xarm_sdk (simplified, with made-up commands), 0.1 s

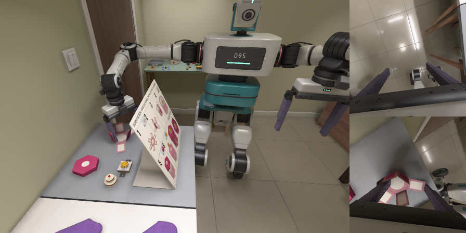R 383 -479 19, -8 5 -100, -85 52 10, 118. L 426 199 172, 0 0 -100, 0 -100 0, 128. Base. Camera 943 -115 512, -82 -19 -55, -22 98 -1
right.set_servo_cartesian([382.9, -478.6, 19.0, 174.5, 0.3, -121.5])
right.set_gripper_position(783)
left.set_servo_cartesian([425.8, 199.2, 171.5, 179.9, -0.1, 0.0])
left.set_gripper_position(850)
base.move(0.0, 0.0, 0.0)

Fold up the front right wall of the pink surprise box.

right.set_servo_cartesian([382.2, -480.0, 12.8, 170.2, 0.0, -121.5])
right.set_gripper_position(763)
left.set_servo_cartesian([426.7, 198.3, 171.3, 180.0, 0.0, 0.0])
